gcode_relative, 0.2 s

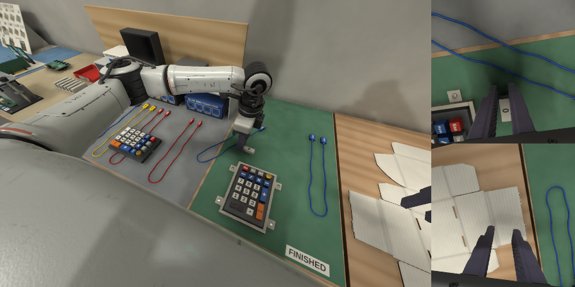R 398 -335 127, 0 0 -100, 34 94 0, 30. L 473 83 27, 0 0 -100, 100 0 0, 17. Base. Head 25 52. Camera 138 32 457, 56 26 -79, 42 -91 0

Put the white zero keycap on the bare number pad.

T1 G91 G1 X0.0 Y0.0 Z0.0 A0.0 B0.0 C0.0 S30.2
T2 G91 G1 X-26.1 Y-3.8 Z21.9 A-0.1 B-0.1 C0.7 S0.0
